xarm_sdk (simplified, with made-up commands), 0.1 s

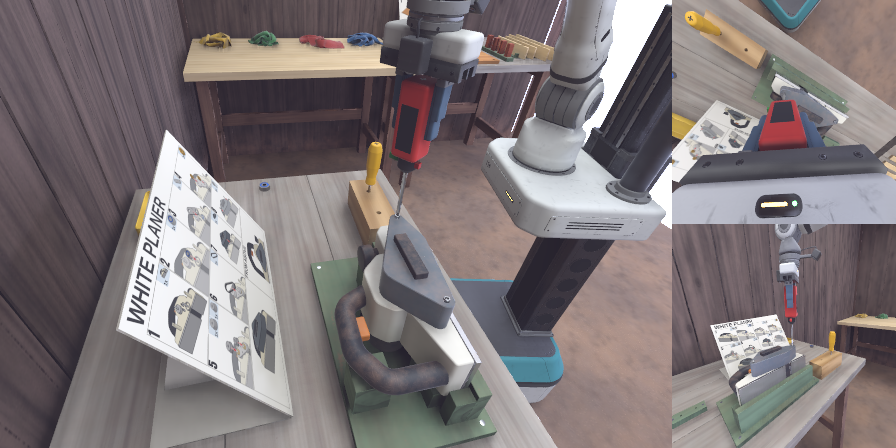R 500 366 333, 0 1 -100, -75 67 0, 42. Base. Camera 620 842 537, -3 -78 -63, -100 0 4
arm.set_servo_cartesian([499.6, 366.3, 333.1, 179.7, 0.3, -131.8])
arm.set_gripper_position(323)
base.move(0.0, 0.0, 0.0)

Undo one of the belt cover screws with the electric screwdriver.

arm.set_servo_cartesian([500.3, 366.9, 321.5, 179.8, -0.2, -131.7])
arm.set_gripper_position(243)
base.move(0.1, 0.0, 0.0)
